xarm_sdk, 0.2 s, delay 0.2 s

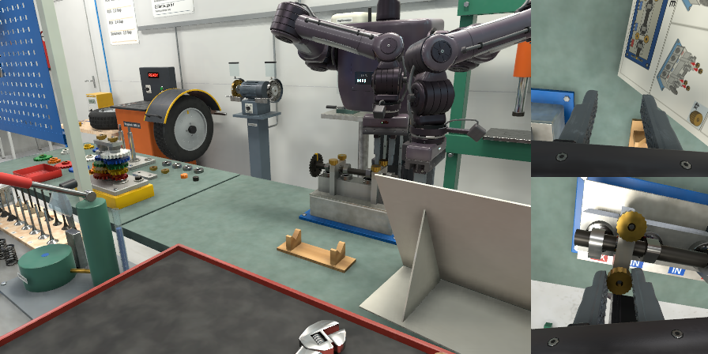R 334 119 1047, 0 0 -100, 27 -96 0, 23. L 522 279 1039, 0 0 -100, 100 -1 0, 42. Base. Camera 1321 496 1360, -74 -59 -32, -61 79 -5
right.set_servo_cartesian([334.2, 119.1, 1047.3, -179.8, 0.0, 15.6])
right.set_gripper_position(176)
left.set_servo_cartesian([522.0, 278.5, 1038.6, -179.9, -0.2, 89.7])
left.set_gripper_position(321)
base.move(0.0, 0.0, 0.0)

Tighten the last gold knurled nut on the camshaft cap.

right.set_servo_cartesian([335.1, 117.5, 1046.6, -179.9, 0.0, -37.9])
right.set_gripper_position(0)
left.set_servo_cartesian([522.4, 278.2, 1038.7, -179.9, -0.3, 89.7])
base.move(0.1, 0.1, 0.0)
